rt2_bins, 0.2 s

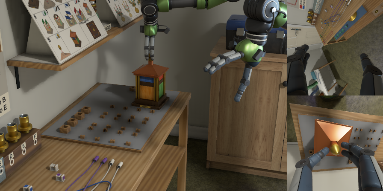R 638 -268 234, 2 16 -99, 17 97 17, 29, tips 0 -24 145, 12 23 146, -12 23 146. L 461 419 354, 64 29 -71, -65 -29 -71, 126, tips 0 75 145, 12 -74 147, -12 -74 147. Base. Camera 735 1594 790, -3 -93 -37, -100 4 0

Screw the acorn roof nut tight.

0 128 129 128 129 127 210 195 128 128 128 128 128 128 128 128 128 128 128 128 128 128 128 0 128 128 128 128 128 128 128 128 128 128 128 128
